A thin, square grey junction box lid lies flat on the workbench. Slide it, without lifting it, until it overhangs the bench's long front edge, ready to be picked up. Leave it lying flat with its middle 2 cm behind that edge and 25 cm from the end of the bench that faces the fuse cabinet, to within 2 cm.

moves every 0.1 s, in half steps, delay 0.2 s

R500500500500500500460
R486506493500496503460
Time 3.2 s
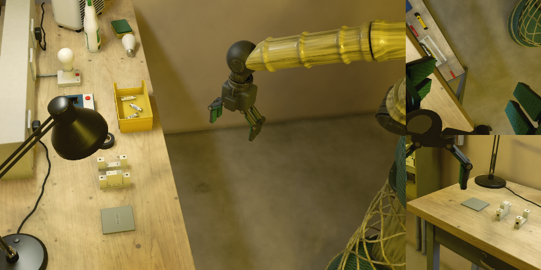C542 R534744529500600500585500447112e637639488

R463518482501490507460
R439530468502484509460
R422538461502478511460e450514500
R415542457502476514460e447514506
R414538455502476514463e446516504
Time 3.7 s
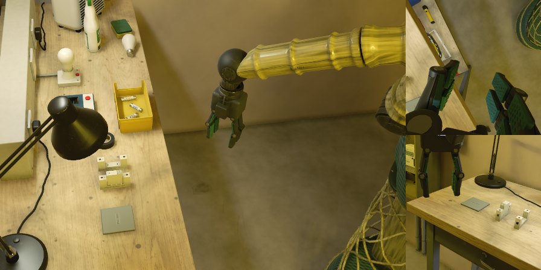C542 R527747525496600501588504454055e632641487

R414538455502476514500e444518503
R411538455502476517500e443520504
R411536455502476517500e444522506
R411534455500474516500e441522508
R411534455500474516500e440524510
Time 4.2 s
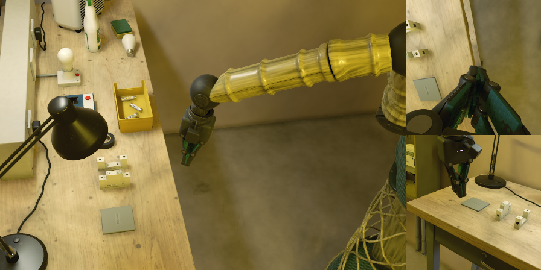C542 R501760511483598501596517477000e616646487

R411536455503476516500e439526512
R411534455503476516500e441530514
R411532455500476516500e439532515
R411532455500476516500e438534516
R411534455502476517500e436536518
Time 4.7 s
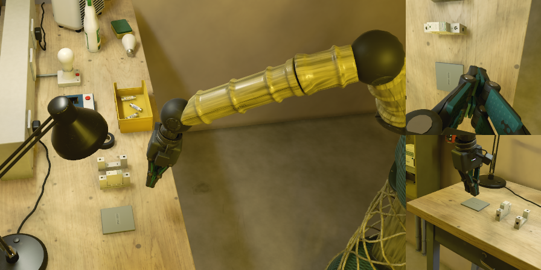C542 R479769500472596498596528498000e600654489

R411534455502476517500
R410534453500476516500
R420536458499482511500
R429536463e446556501
R448532473500498503500e459550498
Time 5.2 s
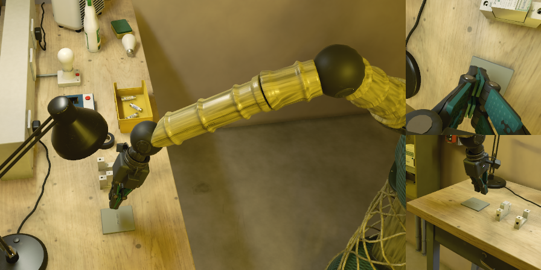C542 R453779486461591491589541520000e582666492

R469526482
R485518492
hold
hold
hold
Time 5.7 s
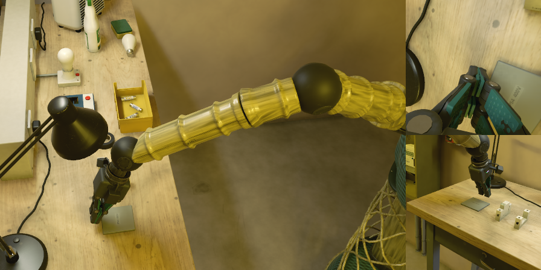C542 R443787481460591490588542522000e573678491

hold
hold
R502496499
R503496497
hold
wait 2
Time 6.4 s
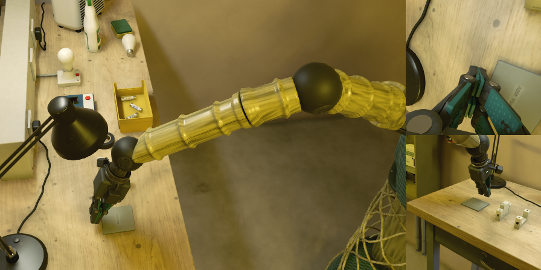C542 R443786481459591490588542522000e573678491

R500500497
R499504496500502500500
R499506496
R499508496500502500500
R500508497
R502508499
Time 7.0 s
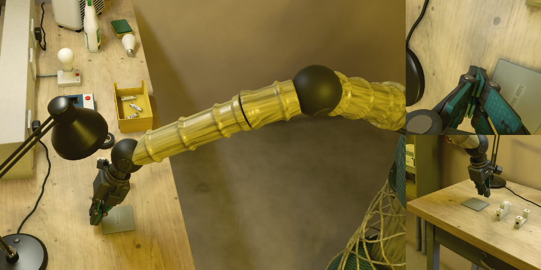C542 R442788480459591490588542521000e573679490

R500510500
R500510500
R500510500
R503508500
R503508500
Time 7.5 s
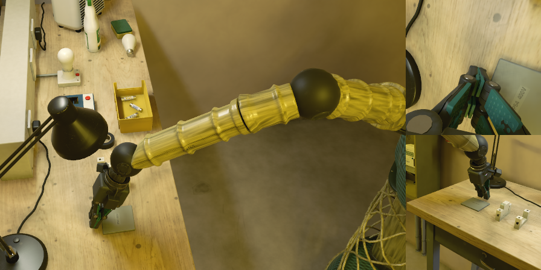C542 R442790480459591490588542521000e572681489

R502508499
R500510500
R502498499
hold
R500498500
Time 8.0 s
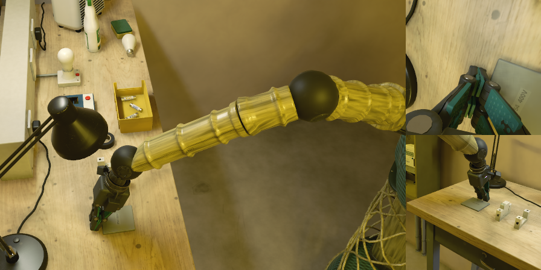C542 R442793480459591490588542521000e571682489

hold
hold
hold
R503498500
R510496502501502502500
R518496506
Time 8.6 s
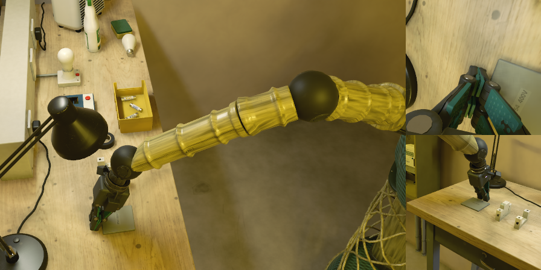C542 R442793480459591490588542521000e571682489

R528494505500492500500
R536496506500480500500
R545500509500472500500
R550500510500466500500
R553500513499466498500e495442586
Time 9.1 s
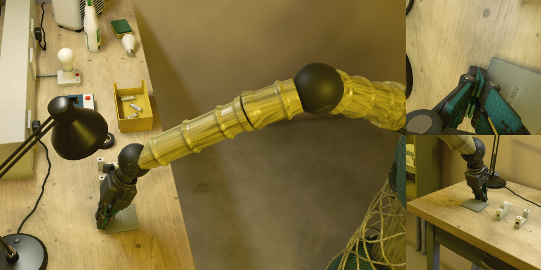C542 R448792481459591488587542526000e573676492

R554498517499472498500e495448583
R555500524500484500500e505454564
R556500528500494500500
R556498531
R556498534
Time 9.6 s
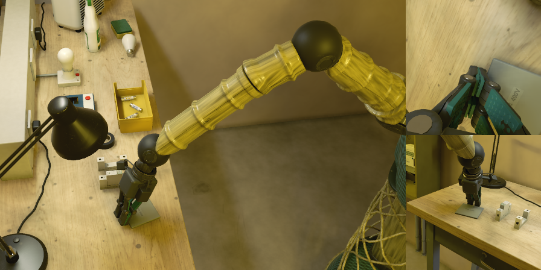C542 R461792486463590478577543547000e573662512

R556500534
R554500533
R547500528e515474532
R538500523e512480526
R526500515e509488516
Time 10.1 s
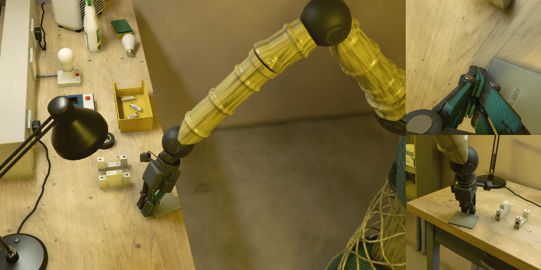C542 R476792495463590477577543548000e578652523

R514498507e507494505
R497488497502500499500e507498489
R487478490
R488482492
hold
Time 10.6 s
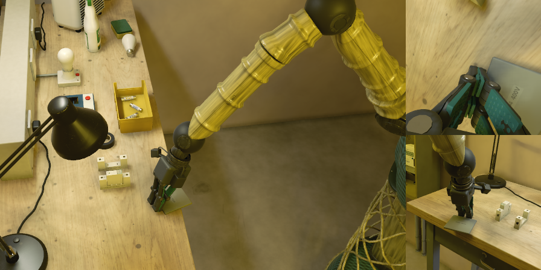C542 R481791498463590478577543548000e580649526

hold
hold
R502470499500500500540
R502438499500500500540
R510418502500500500540e552466490
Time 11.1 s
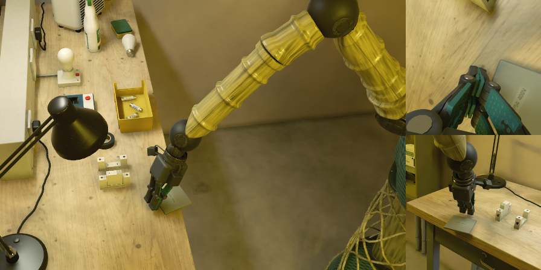C542 R480789497464591478577542548000e581649524

R518416508500500500540e561464482
R523416517500500500540e569464473
R530424516500500500540
R533438517500500500539
R528452518e546478489
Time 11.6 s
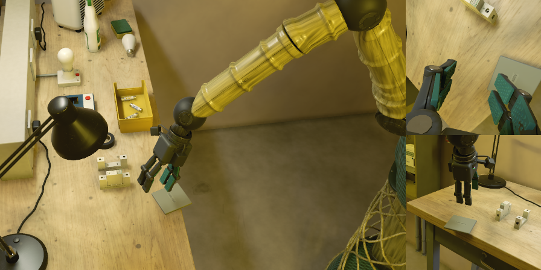C542 R483769499464591478577543548073e596640520

R515476511e528492487
R503494500e509500492
hold
hold
R503498500
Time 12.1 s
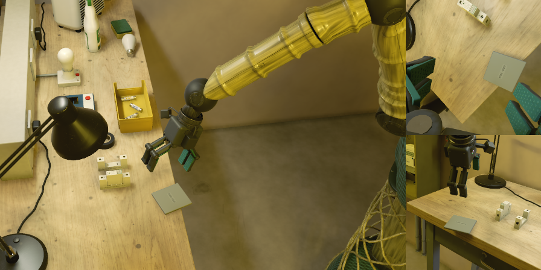C542 R488759502464590478577543548112e606635518

hold
hold
R500500500
hold
hold
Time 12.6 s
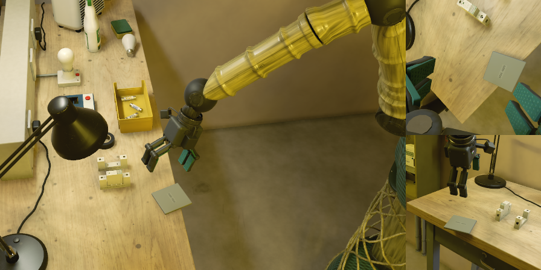C542 R488759502464591478577542548112e606635518

hold
hold
hold
hold
hold
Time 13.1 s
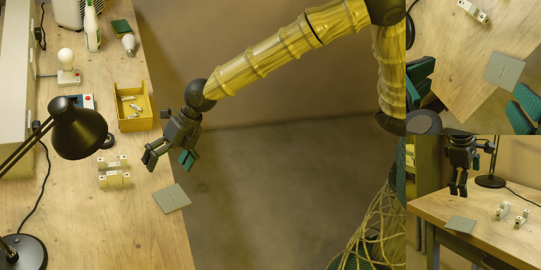C542 R488759502464591478577542548112e606635518

done
